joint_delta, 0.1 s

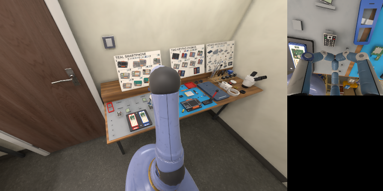R joints -1 23 -21 108 10 51 84, 469 -127 46, -1 -1 -100, -33 -95 1, 5, tips 0 -11 132, 9 5 132, -9 5 132. Torso joints 382. Base. Camera 18 124 648, 68 -23 -69, -32 -95 0

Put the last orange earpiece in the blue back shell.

R512485546515480492346495t500502499i496498498m502499498
